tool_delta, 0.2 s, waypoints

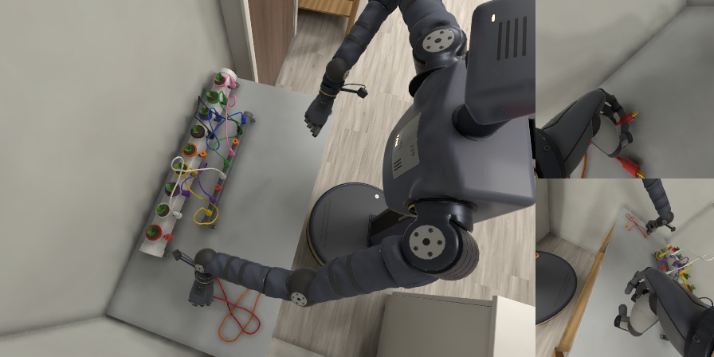R 137 965 526, 0 100 0, -51 0 -86, 11, tips 18 28 106, 18 66 108, 6 43 74, -10 40 66, -21 39 60. L -285 1098 -33, 0 100 0, 37 0 93, 0, tips 17 -36 105, 18 -57 107, 6 -43 64, -9 -41 57, -21 -41 52. Base. Camera 1106, -5 94 33, 100 5 0

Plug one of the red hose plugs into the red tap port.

R500500500500500500499t500500500i500500499m500500500r500500500l501500499 L496501474500498511500t502484491i503515491m500500499r499499499l500500500 B500500500
